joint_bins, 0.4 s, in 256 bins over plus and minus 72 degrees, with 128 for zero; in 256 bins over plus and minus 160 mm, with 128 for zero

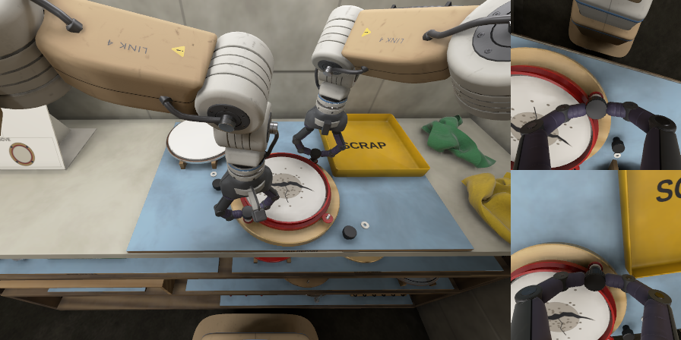R joints 111 -4 -135 50 -64 43 -111, 521 -160 70, 0 0 -100, -20 -98 0, 21, tips 0 -20 129, 0 17 130. L joints 114 -8 -106 92 -70 20 119, 344 15 70, 0 0 -100, -31 95 0, 21, tips 0 20 130, 0 -18 131. Torso joints 418. Base. Head 0 49. Camera 110 -1 484, 66 0 -76, 0 -100 0

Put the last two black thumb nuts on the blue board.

131 128 123 133 135 130 76 13 128 128 128 128 128 128 126 128 130 126 124 127 184 13 128 128 128 128 128 128 128 128 128 128 128 128
